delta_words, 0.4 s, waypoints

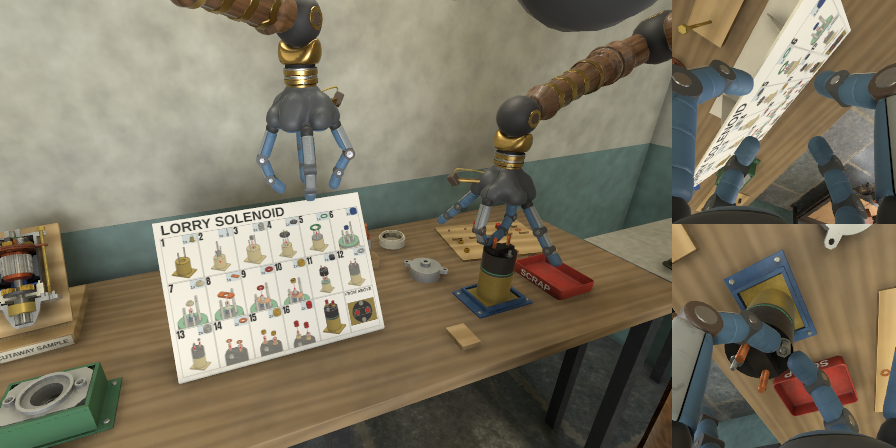R 348 430 780, -6 100 -6, 76 9 64, 17, tips 0 -18 162, 139 0 164, 1 19 163, -139 0 164. L -63 249 713, 0 100 0, 99 0 16, 83, tips 0 51 179, 52 0 179, 0 -51 178, -52 0 179. Base. Camera 569, -1 43 90, 100 3 0

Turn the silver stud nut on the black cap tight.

R left 1 tipnear 2 ccw 8 tipleft 2 close 8t500502500i507500494m499494500r493500494 L left 1 open 1i499500500m500500500r500500500 B500500500
